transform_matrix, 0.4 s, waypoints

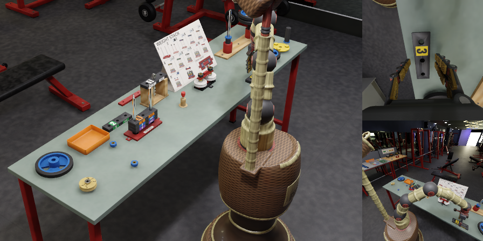R 326 -600 48, -1 -13 -99, 100 -7 0, 74. Base. Camera -687 1802 1463, 44 -69 -57, -84 -54 1
matrix: 0.068 0.998 -0.009 0.326 0.989 -0.069 -0.129 -0.600 -0.129 0.000 -0.992 0.048; gripper: 0.074
base: 0.000 0.000 0.000

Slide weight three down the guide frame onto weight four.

matrix: 0.068 0.998 -0.012 0.325 0.990 -0.069 -0.123 -0.603 -0.124 -0.003 -0.992 0.024; gripper: 0.059
